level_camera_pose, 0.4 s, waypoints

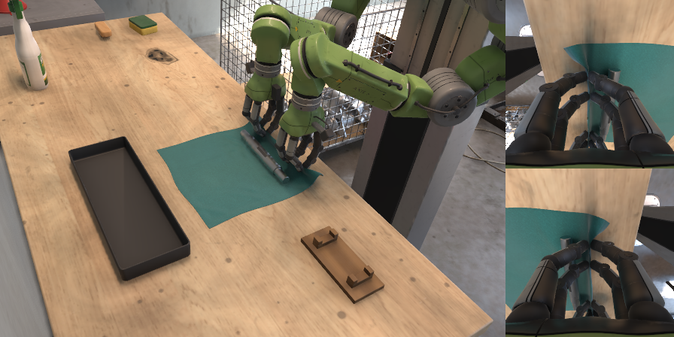R 61 624 912, 0 100 0, 87 0 49, 0, tips 18 -8 148, 18 8 148, -18 7 148, -18 -9 148. L 135 623 782, 0 100 0, -87 0 -49, 0, tips 19 3 147, 18 -10 147, -18 -6 148, -18 8 148. Base. Camera 661, 4 64 77, 100 -6 0
R515656478500600500587500549000t500500500i500500500m500500500r500500500 L534656445500600500413500451000t500500500i500500500m500500500r500500500 B500500500

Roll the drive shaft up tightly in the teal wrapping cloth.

R508653474500600500587500549000t500532480i500457469m500457467r500542469 L527653442500600500413500451000t499470479i500543470m500542468r500458469
